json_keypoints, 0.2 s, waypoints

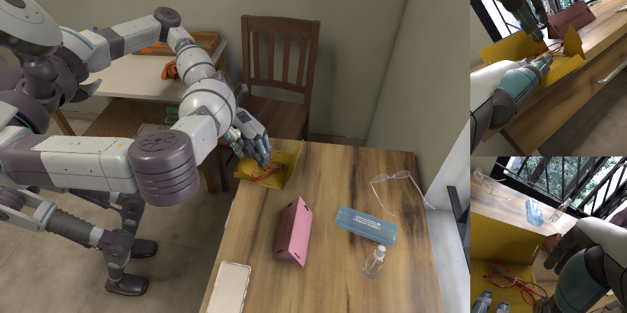R 715 15 838, 11 -22 -97, 66 -71 24, 51, tips 21 22 154, 29 92 155, 6 94 154. L 637 130 709, 10 -31 -95, -80 55 -26, 35, tips 73 -128 91, 37 -178 119, 6 -189 126. Base. Camera 766 -667 1548, -12 69 -71, 99 8 -10
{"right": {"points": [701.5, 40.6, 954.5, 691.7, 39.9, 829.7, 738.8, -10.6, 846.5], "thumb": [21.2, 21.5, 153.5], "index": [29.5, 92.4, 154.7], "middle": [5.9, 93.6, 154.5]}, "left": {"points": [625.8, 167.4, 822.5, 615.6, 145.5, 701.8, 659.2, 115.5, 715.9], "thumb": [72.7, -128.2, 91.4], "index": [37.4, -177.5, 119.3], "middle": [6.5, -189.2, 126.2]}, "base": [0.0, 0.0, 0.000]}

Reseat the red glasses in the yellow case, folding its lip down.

{"right": {"points": [700.7, 43.7, 947.5, 689.9, 42.6, 823.1, 733.0, -9.3, 839.1], "thumb": [21.2, 23.6, 153.5], "index": [29.5, 92.6, 154.6], "middle": [5.8, 92.7, 154.4]}, "left": {"points": [629.1, 164.3, 813.4, 618.3, 141.6, 694.4, 650.7, 120.3, 702.1], "thumb": [72.3, -128.5, 91.3], "index": [37.3, -176.7, 119.4], "middle": [3.5, -170.2, 143.2]}, "base": [0.2, -0.4, -0.001]}
